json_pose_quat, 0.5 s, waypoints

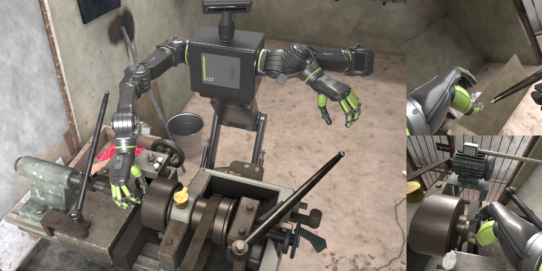R 746 -37 1105, 6 46 -88, 99 -17 -2, 26, tips 15 29 124, 21 62 125, 4 78 125, -12 92 122, -27 92 108. L 441 468 1274, 18 38 -91, -40 -81 -42, 47, tips 15 -16 124, 21 -77 125, 3 -78 125, -12 -79 122, -27 -80 109. Camera 1326 412 1940, -70 -29 -66, -35 94 -4
{"right": {"position": [0.746, -0.037, 1.105], "rotation": [0.164, -0.743, -0.624, -0.177], "gripper": 0.026, "thumb": [0.015, 0.029, 0.124], "index": [0.021, 0.062, 0.125], "middle": [0.004, 0.078, 0.125], "ring": [-0.012, 0.092, 0.122], "little": [-0.027, 0.092, 0.108]}, "left": {"position": [0.441, 0.468, 1.274], "rotation": [0.211, -0.951, 0.222, -0.046], "gripper": 0.047, "thumb": [0.015, -0.016, 0.124], "index": [0.021, -0.077, 0.125], "middle": [0.003, -0.078, 0.125], "ring": [-0.012, -0.079, 0.122], "little": [-0.027, -0.080, 0.109]}}

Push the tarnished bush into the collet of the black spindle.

{"right": {"position": [0.745, -0.033, 1.104], "gripper": 0.027, "middle": [0.004, 0.077, 0.125], "ring": [-0.013, 0.091, 0.122], "little": [-0.028, 0.091, 0.108]}, "left": {"thumb": [0.016, -0.016, 0.124], "index": [0.021, -0.078, 0.125], "ring": [-0.012, -0.078, 0.122], "little": [-0.028, -0.080, 0.109]}}
